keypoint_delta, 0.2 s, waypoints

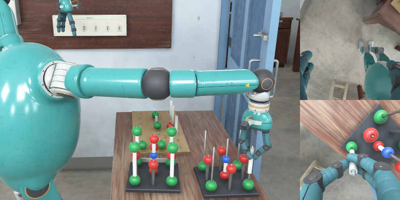R 321 525 972, 0 100 -1, -75 0 66, 0, tips 0 -9 145, 12 3 146, -12 11 147. L -397 269 1717, 0 100 0, 61 0 -79, 126, tips 0 75 145, 12 -74 147, -12 -74 147. Base. Camera 657, 0 34 94, 100 -1 0

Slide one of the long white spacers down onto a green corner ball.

R500521499505500496498500502t500505498i500498499m500494498 L500500500 B500500500
